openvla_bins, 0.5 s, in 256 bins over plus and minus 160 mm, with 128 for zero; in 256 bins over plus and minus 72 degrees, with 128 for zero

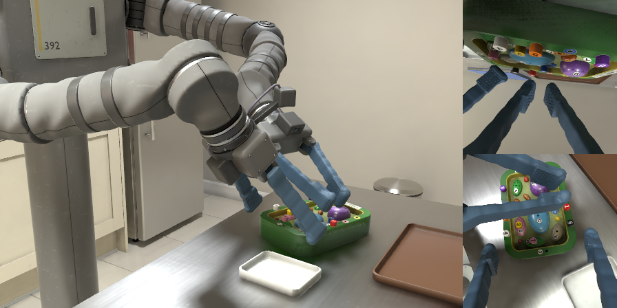R 74 91 706, 46 71 53, 58 21 -79, 124. L 151 65 716, 51 67 -55, 81 -15 57, 14. Camera 315, 0 -97 -26

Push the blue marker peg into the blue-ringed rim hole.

131 138 133 128 128 128 255 128 130 129 128 128 128 29
